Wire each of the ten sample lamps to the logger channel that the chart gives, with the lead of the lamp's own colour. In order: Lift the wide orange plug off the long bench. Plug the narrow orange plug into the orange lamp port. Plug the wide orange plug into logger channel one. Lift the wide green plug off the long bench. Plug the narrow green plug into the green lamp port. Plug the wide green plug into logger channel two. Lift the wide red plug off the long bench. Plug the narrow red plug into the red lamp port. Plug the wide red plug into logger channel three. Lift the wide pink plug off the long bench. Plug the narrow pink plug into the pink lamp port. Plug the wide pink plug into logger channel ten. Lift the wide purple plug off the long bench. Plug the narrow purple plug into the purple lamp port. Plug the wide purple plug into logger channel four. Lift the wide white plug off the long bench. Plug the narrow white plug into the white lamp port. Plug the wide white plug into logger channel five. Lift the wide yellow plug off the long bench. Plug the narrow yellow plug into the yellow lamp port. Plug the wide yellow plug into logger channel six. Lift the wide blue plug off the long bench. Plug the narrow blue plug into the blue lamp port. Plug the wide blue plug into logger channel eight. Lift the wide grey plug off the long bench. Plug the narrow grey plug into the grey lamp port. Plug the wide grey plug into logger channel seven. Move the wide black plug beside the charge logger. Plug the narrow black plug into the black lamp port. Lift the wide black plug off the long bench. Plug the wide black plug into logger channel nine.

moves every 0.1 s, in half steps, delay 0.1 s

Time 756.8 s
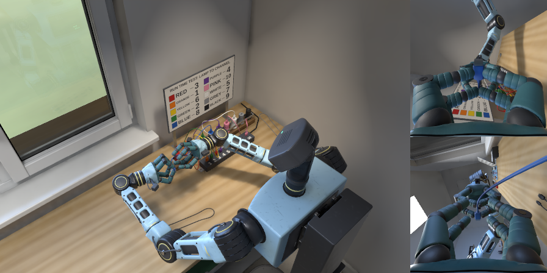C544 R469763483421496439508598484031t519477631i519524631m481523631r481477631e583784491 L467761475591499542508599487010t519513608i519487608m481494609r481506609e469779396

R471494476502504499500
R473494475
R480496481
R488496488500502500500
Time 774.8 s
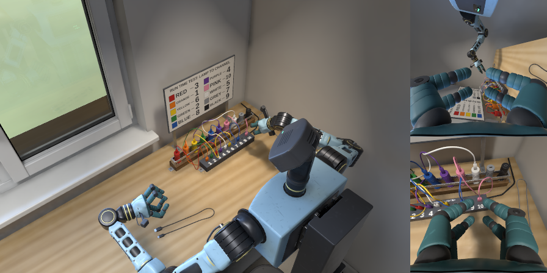C544 R560786555463570561585500552014t519485631i519515631m481515631r481485631e649770494 L463762436592499540507599484020t519518609i519482609m481482609r481518609e467780364

hold
R502498499t500500501
Rt500493503i500508503m500507502r500493502
Rt500476505i500524505m500524504r500477504
Rt500462502i500541502m500541502r500460502
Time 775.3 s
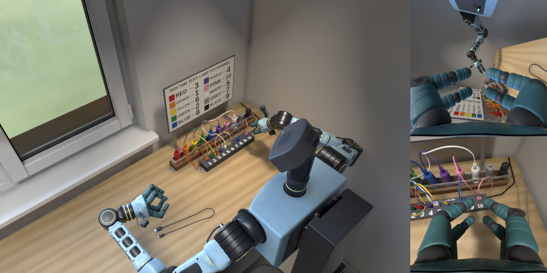C544 R560786555463571560585500552016t519484632i519516631m481516631r481484632e649770494 L463762436592499540507599484020t519518609i519482609m481482609r481518609e467780364

Rt500460498i500544498m500544498r500456498
Rt500470496i500533496m500533496r500467496
Rt500483496
hold
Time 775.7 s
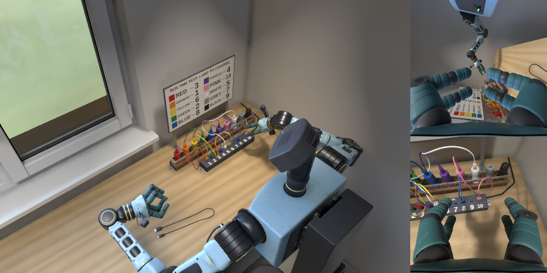C544 R560786555463571560585500552101t519441633i519558634m481558633r481442634e648770494 L463762436592499540507599484020t519518609i519482609m481482609r481518609e467780364

hold
R513504505494500496500t500505500i500495499m500495499r500504499
R528510513485502492500t500512500i500489499m500489499r500511499
R558522530469504481500t500512500m500489500e504470518
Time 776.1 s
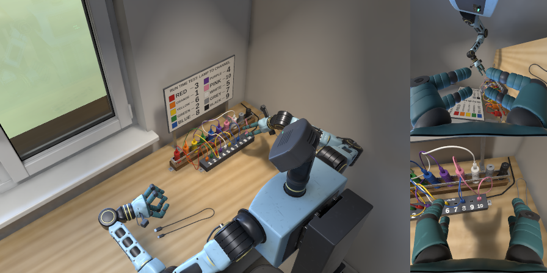C544 R561786555463571560585500552111t519435631i519565632m481565631r481435631e649770494 L463762436592499540507599484020t519518609i519482609m481482609r481518609e467780364

R584532542454506473500t500511500i500490500m500489500r500511500e499462527
R606540552442508466500t500511500i500489500m500488500r500512500e492458535
R617544555436508464500t500512496i500488498m500488498r500512497
R621544555434508463500t500511490i500489494m500489492r500512492
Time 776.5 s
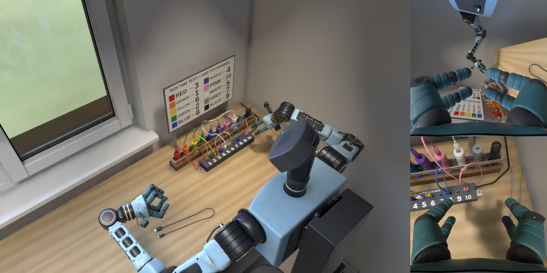C544 R572791560474586545587500550086t519450631i519552631m481551631r481448631e649765498 L463762436592499540507599485020t519518609i519482609m481482609r481518609e467780364

R620546552435508465500t500515484i500488488m500486486r500514486
R601554541443506469500t500514484i500484483m500484483r500516483
R578564529457506474500t500512488i500486485m500487486r500513486
R548578517474504483500t500509492i500489488m500490489r500510489
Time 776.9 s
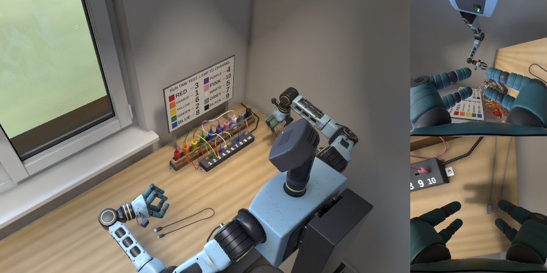C544 R591799568492599512589501546053t519468617i519537622m481535620r481465620e643762504 L463762436592499540507599484020t519518609i519482609m481482609r481518609e467780364

R526582508489502490500t500509496i500492493m500492494r500508494
R512574501t500508498i500492496m500492496r500508497
R504556498t500505499i500492497m500497498r500503498
R503534496i500498499m500496499r500505499
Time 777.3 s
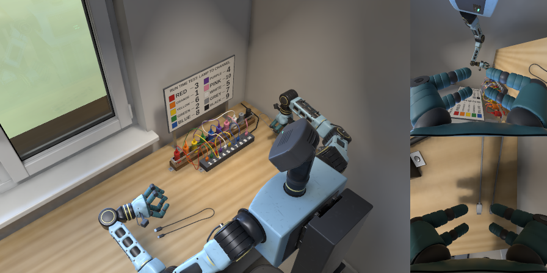C544 R597811570499600500590501544029t519479609i519524610m481524610r481477610e638764506 L463762436592499540507599484020t519518609i519482609m481482609r481518609e467780363

R501516497i500498499m500498499r500502499
Rt500503499i500497498m500495498r500505498
R499500498500500500500t500501499i500498499m500499499r500501499
Rt500503499i500495498m500496498r500504498
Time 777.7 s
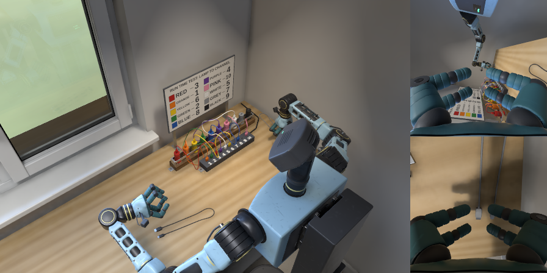C544 R597816570500600500590500544023t519481609i519520609m481520609r481480609e638765505 L463762436592499540507599484020t519518609i519482609m481482609r481518609e467780364

Rt500499501i500499501m500500501r500500501
R502500499i500500501
R502508499500502500500
R501518502500504500500
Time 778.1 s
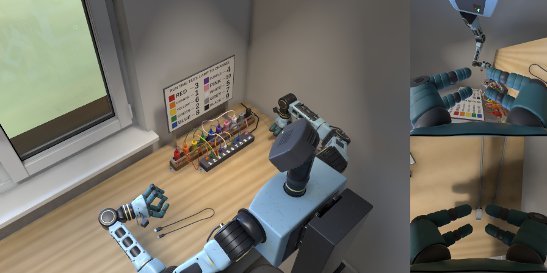C544 R597816570500600500590500544019t519482609i519518608m481518608r481482608e638765505 L463762436592499540507599484020t519518609i519482609m481482609r481518609e467780364

R499534503500508500500
R500544504500508500500
R499548503500508500500
R500542500
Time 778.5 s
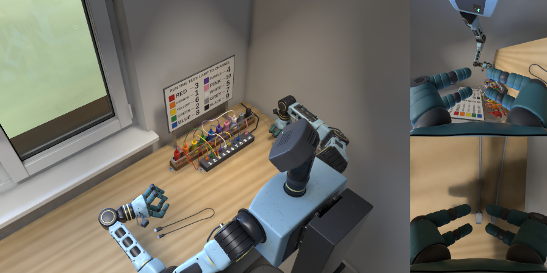C544 R597820571500600500591500542020t519482609i519518609m481519609r481482609e636767505 L463762436592499540507599484020t519518609i519482609m481482609r481518609e467780364

R500536500
R502528499502502499500
R502522499
R501516497
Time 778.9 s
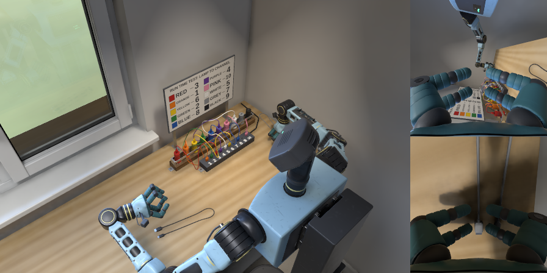C544 R597827571500600500592500540020t519482609i519518609m481519609r481482609e634769505 L463762436592499540507599484020t519518609i519482609m481482609r481518609e467780364

hold
hold
hold
Rt500504501i500495501m500496501r500504501
hold
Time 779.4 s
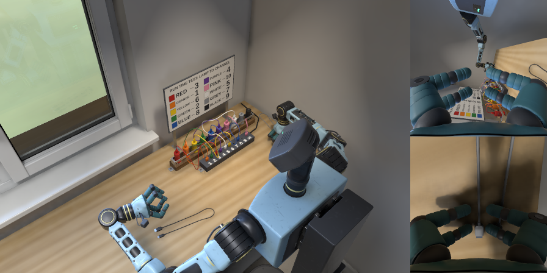C544 R597828571500600500592500539020t519482609i519518609m481519609r481482608e634769504 L463762436592499540507599485020t519518609i519482609m481482609r481518609e467780364

Rt500505501m500496501r500504501
Rt500505500i500495500m500495500r500505500
Rt500505500i500495500m500495500r500505500
Rt500505500i500495500m500501500r500499500
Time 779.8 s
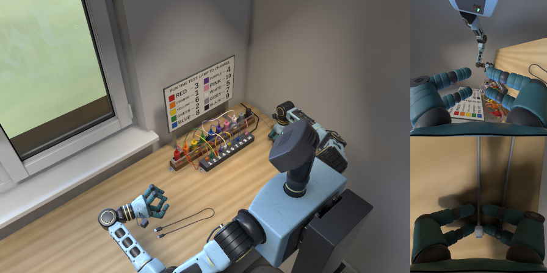C544 R596828571500600500592500539010t519487609i519513609m481515609r481486609e634769504 L463762436592499540508599485020t519518609i519482609m481482609r481518609e467780364

Rt500505500i500495500m500501500r500499500
Rt500505500i500495500
Ri500496501
Rt500500499i500499500m500498500r500502500
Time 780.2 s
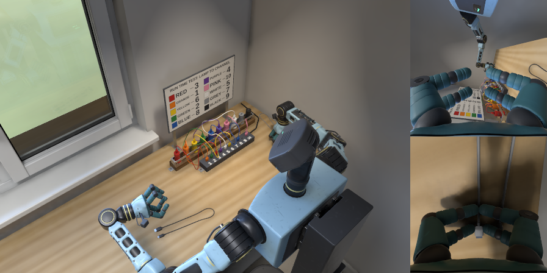C544 R596828571500600500592500539000t519493608i519508608m481514608r481486608e634769504 L463762436592499540507599485020t519518609i519482609m481482609r481518609e467780364

Rt500502498i500497497m500495498r500505498
hold
R502504499i500497498
R502498499t500502499
R502490499
R502476499
